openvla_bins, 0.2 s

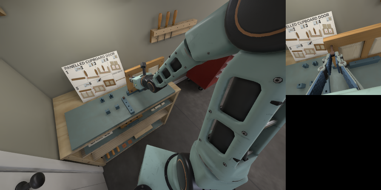R -67 -107 675, -45 -20 87, 83 -44 34, 13. Base. Camera 1524, 0 -62 -79

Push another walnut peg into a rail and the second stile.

126 125 130 128 128 128 0 128 128 128
